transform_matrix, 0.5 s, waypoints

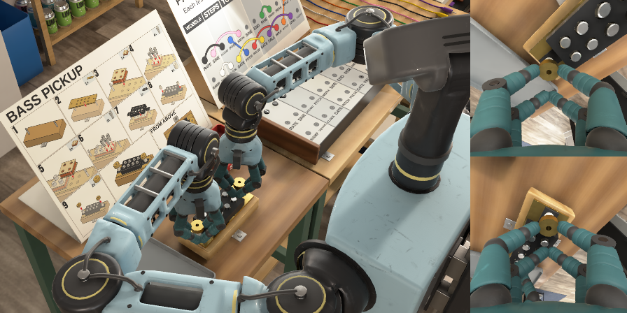R 386 -61 74, -6 12 -99, -88 -48 0, 18, tips 18 -17 131, 19 18 131, -19 5 127, -19 -7 128. L 381 71 73, -5 5 -100, -67 -74 0, 19, tips 19 17 130, 19 -17 131, -19 -5 127, -19 5 127. Base. Camera -73 584 1016, 40 -55 -73, -80 -60 1
right matrix: 0.478 -0.876 -0.063 0.386 -0.869 -0.482 0.115 -0.061 -0.131 0.000 -0.991 0.074; gripper: 0.018; thumb: 0.018 -0.017 0.131; index: 0.019 0.018 0.131; middle: -0.019 0.005 0.127; ring: -0.019 -0.007 0.128
left matrix: 0.743 -0.667 -0.051 0.381 -0.666 -0.745 0.049 0.071 -0.071 -0.002 -0.998 0.073; gripper: 0.019; thumb: 0.019 0.017 0.130; index: 0.019 -0.017 0.131; middle: -0.019 -0.005 0.127; ring: -0.019 0.005 0.127
base: 0.000 0.000 0.000

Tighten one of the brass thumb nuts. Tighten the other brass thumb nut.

right matrix: -0.123 -0.992 0.020 0.397 -0.982 0.125 0.139 -0.058 -0.141 -0.003 -0.990 0.075; gripper: 0.003; thumb: 0.019 -0.001 0.125; index: 0.018 -0.009 0.119; middle: -0.019 -0.008 0.120; ring: -0.019 0.006 0.121
left matrix: 0.201 -0.980 -0.009 0.391 -0.978 -0.201 0.048 0.077 -0.049 -0.001 -0.999 0.073; gripper: 0.003; thumb: 0.018 -0.002 0.122; index: 0.019 0.014 0.114; middle: -0.019 0.011 0.118; ring: -0.019 -0.011 0.118
